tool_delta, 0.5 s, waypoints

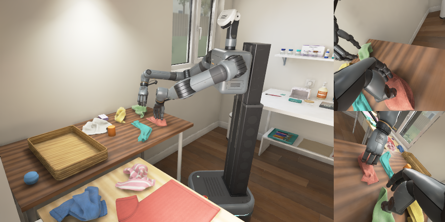R -166 538 1559, 0 100 -1, -16 -1 -99, 40, tips 17 18 124, 26 76 124, 6 75 125, -15 75 121. L -34 593 1406, 7 98 -17, 34 -19 -92, 29, tips 17 -24 124, 26 -69 125, 6 -69 125, -15 -69 121. Base. Camera 1378, 1 36 93, 100 -2 0

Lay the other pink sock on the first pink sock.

R500500500t500500500i500500500m500500500r500500500 L499497513491499501492t500499500i500501500m500502500r500501500 B500500500
